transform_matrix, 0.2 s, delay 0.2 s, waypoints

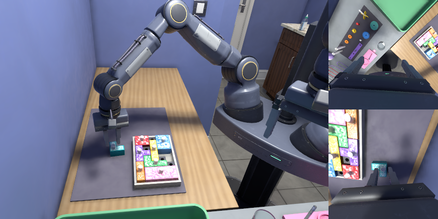R 540 -388 70, 0 0 -100, 91 -42 0, 28. L 430 116 334, 0 0 -100, 0 -100 0, 110. Base. Camera 871 143 627, -62 -55 -56, -70 71 7
right matrix: 0.419 0.908 -0.001 0.540 0.908 -0.419 0.004 -0.388 0.003 -0.003 -1.000 0.070; gripper: 0.028
left matrix: 1.000 0.000 -0.001 0.430 0.000 -1.000 0.000 0.116 -0.001 0.000 -1.000 0.334; gripper: 0.110
base: 0.000 0.000 0.000

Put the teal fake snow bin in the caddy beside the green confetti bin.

right matrix: 0.410 0.912 0.001 0.540 0.912 -0.410 -0.002 -0.388 -0.001 0.002 -1.000 0.048
left matrix: 1.000 0.000 -0.001 0.430 0.000 -1.000 0.000 0.117 -0.001 0.000 -1.000 0.334
base: 0.000 0.000 0.001
